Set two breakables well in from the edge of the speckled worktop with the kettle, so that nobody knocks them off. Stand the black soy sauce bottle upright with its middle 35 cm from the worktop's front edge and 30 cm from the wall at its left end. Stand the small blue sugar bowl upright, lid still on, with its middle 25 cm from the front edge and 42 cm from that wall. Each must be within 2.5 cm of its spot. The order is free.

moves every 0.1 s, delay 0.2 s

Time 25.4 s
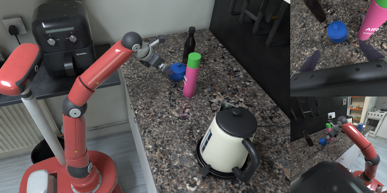C546 R519661453555576535553500415110e426672405

done
